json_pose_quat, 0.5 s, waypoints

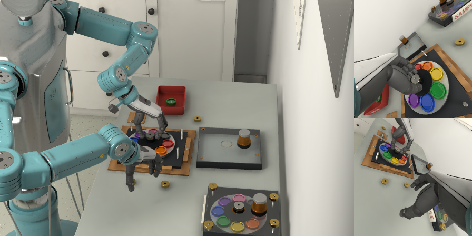R 445 -247 93, 0 0 -100, 58 81 0, 70, tips 15 4 125, 24 89 126, 6 89 125. L 425 2 63, -1 -1 -100, -98 -20 1, 31, tips 15 -24 125, 24 -70 125, 7 -69 125. Base. Camera 690 -1465 1150, -10 82 -57, 99 12 -1
{"right": {"position": [0.445, -0.247, 0.093], "rotation": [0.001, -0.305, -0.952, -0.001], "gripper": 0.070, "thumb": [0.015, 0.004, 0.125], "index": [0.024, 0.089, 0.126], "middle": [0.006, 0.089, 0.125]}, "left": {"position": [0.425, 0.002, 0.063], "rotation": [0.007, 0.773, -0.634, 0.000], "gripper": 0.031, "thumb": [0.015, -0.024, 0.125], "index": [0.024, -0.070, 0.125], "middle": [0.007, -0.069, 0.125]}, "base": [0.000, 0.000, 0.000]}

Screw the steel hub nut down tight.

{"right": {"position": [0.445, -0.248, 0.093], "rotation": [-0.003, -0.309, -0.951, 0.000], "middle": [0.006, 0.090, 0.125]}, "left": {"position": [0.426, 0.002, 0.062], "rotation": [0.001, 0.921, -0.390, -0.002], "gripper": 0.022, "thumb": [0.015, -0.026, 0.125], "index": [0.024, -0.065, 0.126], "middle": [0.006, -0.063, 0.126]}}
